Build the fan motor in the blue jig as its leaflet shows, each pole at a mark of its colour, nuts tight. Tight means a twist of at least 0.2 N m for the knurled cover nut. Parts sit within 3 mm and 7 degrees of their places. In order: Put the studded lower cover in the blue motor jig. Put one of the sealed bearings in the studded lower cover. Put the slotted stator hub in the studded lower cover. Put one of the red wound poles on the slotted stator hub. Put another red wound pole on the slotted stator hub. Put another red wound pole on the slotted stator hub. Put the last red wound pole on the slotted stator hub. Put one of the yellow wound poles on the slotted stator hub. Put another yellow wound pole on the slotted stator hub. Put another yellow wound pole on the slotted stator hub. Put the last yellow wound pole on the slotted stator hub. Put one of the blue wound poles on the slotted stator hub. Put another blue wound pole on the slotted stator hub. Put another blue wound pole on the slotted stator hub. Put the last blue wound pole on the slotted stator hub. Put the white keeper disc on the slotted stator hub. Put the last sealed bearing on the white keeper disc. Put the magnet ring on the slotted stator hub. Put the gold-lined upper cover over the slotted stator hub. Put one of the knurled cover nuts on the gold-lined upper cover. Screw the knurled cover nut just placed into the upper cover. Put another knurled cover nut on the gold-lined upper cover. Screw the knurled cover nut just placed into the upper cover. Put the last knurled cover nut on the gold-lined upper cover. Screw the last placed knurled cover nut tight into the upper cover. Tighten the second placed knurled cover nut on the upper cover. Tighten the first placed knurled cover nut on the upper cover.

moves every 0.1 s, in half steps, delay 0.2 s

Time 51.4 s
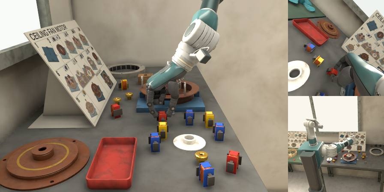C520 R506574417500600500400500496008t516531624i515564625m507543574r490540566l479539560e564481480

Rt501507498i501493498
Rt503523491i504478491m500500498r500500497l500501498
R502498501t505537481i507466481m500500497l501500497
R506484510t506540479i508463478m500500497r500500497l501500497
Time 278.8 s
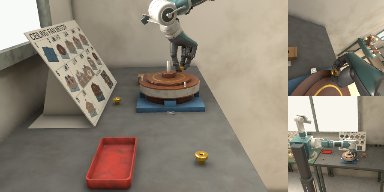C520 R529559484500600500577500564016t514530624i524561625m506560625r490543556l478542551e584481481

R500498500499552502500t508523492i497487495m499489495
R500498500499554502500
R500496500502556501500
R500496500502556501500
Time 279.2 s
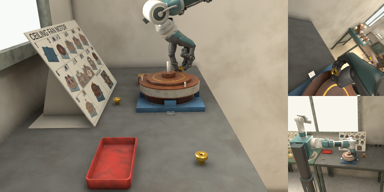C520 R529559484500600500594500534016t516530624i524563625m505560624r490543556l478542551e581483480

R499498502500556500500
R501496503499556502500t503523492i498485495m501491496
R502496501501554503500
R502498501501540503500
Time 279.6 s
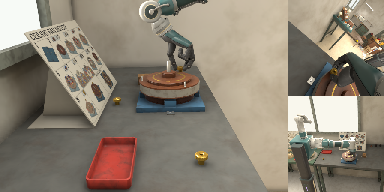C520 R528559483501600500600499494016t518530624i523563625m505559624r490543556l478542551e578485479

R501498503502524501500
R501496503502512501500
Rt502523492
hold
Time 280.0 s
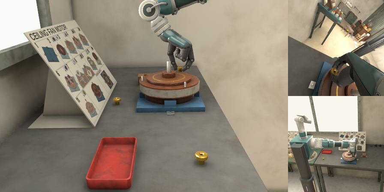C520 R528559483500600500597500474016t517530624i524563625m506560625r490543556l478542551e578485478

hold
R501498498499516502500
R499498497499532502500
R499498497502544501500
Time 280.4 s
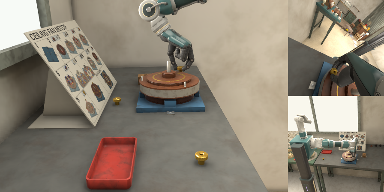C520 R528559483500600500595500470016t516530624i524563625m506560625r490543556l478542551e579485478

R499496497502550501500
R499496497500554500500
R501498498499554502500
R502498497501556503500
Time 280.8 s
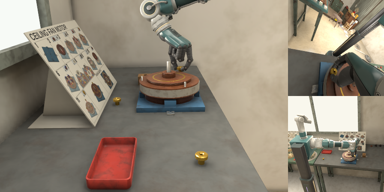C520 R528559483500600500579500439016t517530624i524563625m506560625r490543556l478542551e580485479

R502496497502556501500
R502496497500554500500
R502496497499552502500
R502496497499540502500
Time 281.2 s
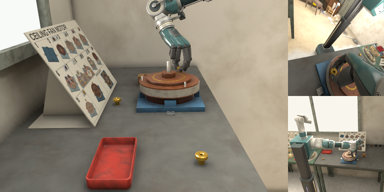C520 R528559483500600501553500415016t517530624i524563625m506559624r490543556l478542551e584485480

R502496497500524500500t501523492i498486495
R502496497500510500500
hold
hold
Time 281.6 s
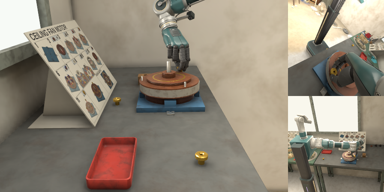C520 R528559483500600500530500405016t516530624i524562625m506559624r490543556l478542551e588483482

R500498496500514500500
R499498497500532500500
R499498497501554503500
R499498497501566503500
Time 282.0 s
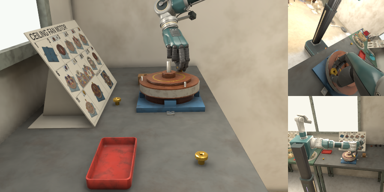C520 R528559484500600500520500402016t516530624i524562625m506559624r490543556l478542551e590482482

R499496497500548500500t501524491m499492497
hold
hold
hold
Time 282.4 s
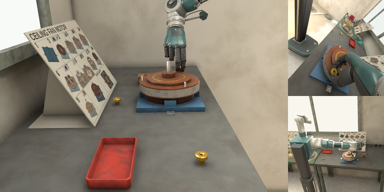C520 R528559484500600500487500401016t516530624i524562625m506559625r490543556l478542551e596478484

R502498497500500500500
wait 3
R500498496t501515495i498492497m500495498
R499498495501498503500t500503500i500499500m500499500
Rt500499500i500501500m500501500
R499498497500494500500t500499500i500502500m500502500
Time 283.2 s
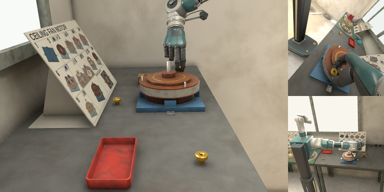C520 R528559484501600500487500401017t515529624i524562625m506559625r490543556l478542551e597478484

R501498498500468500500t500499499i500503500m500503500
R502498497502440501500t500499499i500503500m500504500
R504498498502420501500t499494499i500507500m500510500r500499502l500499502
R503498499501408498500t499494500r500499503l500499503
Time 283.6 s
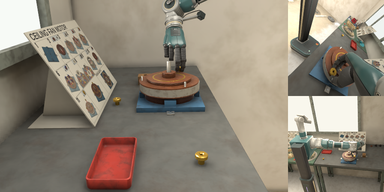C520 R527559483499600500502500400022t516526624i524565625m506561625r490543556l478542551e595479483

R503498499501402498500t499497500r500498507l501498506
R503498499501402498500t500500501m500503501r500500505l500499503
R505498499501402498500i499501500r500499503l501498504
R505498499501402498500r500500502l501499503
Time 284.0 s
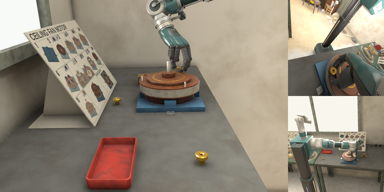C520 R527559484499600500568501427035t515521624i524571625m506571625r490541562l478540556e582486479

R503500499503402499500r500500502l501499503
R501498498502404501500r500500502
R503498499500404500500r500500502l500500501
R504498500501404498500
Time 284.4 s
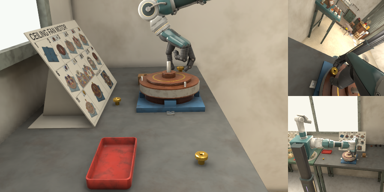C520 R527559484499600500599501489035t515522625i523572625m506571626r490541564l479539559e579486478

R504500498501404498500
R502498497500404500500
R502500497500404500500
R503500499500404500500r500499501
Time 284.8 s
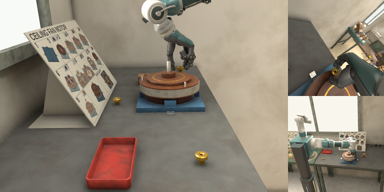C520 R528559484500600500583500556034t515522625i523572625m506571626r490541565l479539559e583483480

R504500498500404500500
R504500498500404500500
R504500498500404500500
R504500498502404501500t499500500
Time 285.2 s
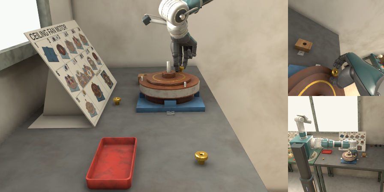C520 R528559484500600500528500596034t516522625i523572625m506571626r490540566l479539559e593478483

R504500498502404501500
R504500500500406500500
R504500500499416502500t498499499
R503500499499430502500
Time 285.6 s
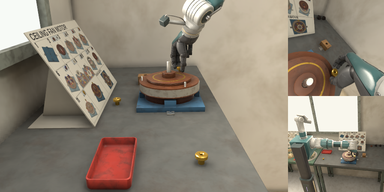C520 R528559484500600501468499595034t516523625i523572625m506571626r490540566l479539559e603471485

R503498499499460502500t500499500
R500496500500486500500t501500500
hold
hold
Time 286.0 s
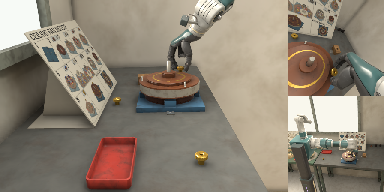C520 R528559484500600500432500574035t514522624i523572625m506571626r490540566l479539559e612464484

hold
hold
R503500499
hold
R503500499
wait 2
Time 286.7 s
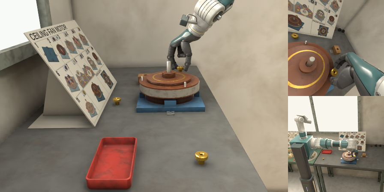C520 R528559485500600500432500574034t515522624i523572625m506571626r490540566l479539559e612464484

R504498498t500504500i500496500m500494499
R505498499499502502500
Ri500496500m500495500
Rt500503500i500496500m500496500
Ri500496500m500496500
R502498497500502500500t500503500i500496500m500495500
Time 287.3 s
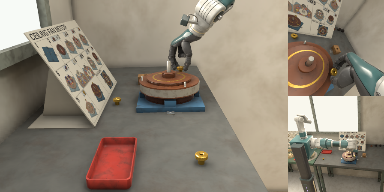C520 R529559485499600500433500574026t515526624i523568625m506566625r490540566l479539559e612463484

R502498497500514500500t500503500i500496500m500496500
R501498498500530500500t500503500i500501500m500496500
R499498497500544500500i500498499m500498499
R500500496501552498500t501513496i499494498m500495497r500501498l500500498
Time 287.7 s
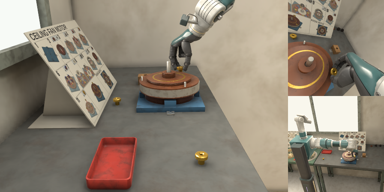C520 R529559485499600500438500579020t515528624i524564626m506561625r490540566l479539559e611465484

R499500497501554498500t503522493i499489497m500491495r500500497l501500497
R499498497500554500500t504524491i498488496m500489495r500500497
R498498499502556501500i498488496m500488495r500500497l501501497
R498498499502556501500t505524491r500500497
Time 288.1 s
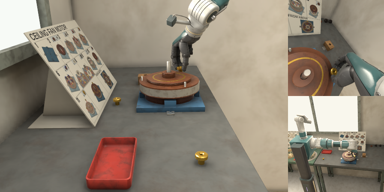C520 R529559485500600500470500596016t513530624i524562625m506560624r490540564l479539557e604470485

R498498499500556500500t506524492r500500497l500500498e458522497
R498498499500556500500r500500497l500500498
R497498501500556500500
R497498501500554500500r500501497l500501498
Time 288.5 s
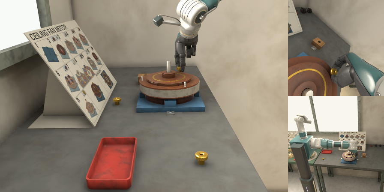C520 R529559484499600500505500600016t514530624i523562625m507559625r490540561l479540555e598474484

R497498501500540500500
R497498501500524500500t508525491l500501498
R497498501502512501500r499501498
hold
